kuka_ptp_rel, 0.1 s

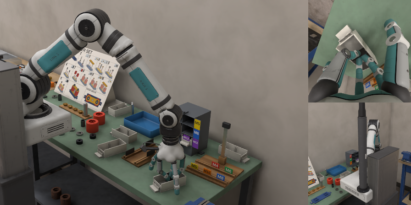R joints 62 39 102 3 37 -48, 324 -484 37, 5 -2 -100, 96 -29 5, 4, tips 0 -9 146, 89 -29 145, 7 8 147, -7 8 147, -89 -29 145. Torso joints 710. Base. Camera -656 -1261 852, 69 61 -38, 68 -73 4

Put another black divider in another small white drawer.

GRIP(8.7)
SET_thumb({thumb_x 0.0, thumb_y -1.3, thumb_z 0.8})
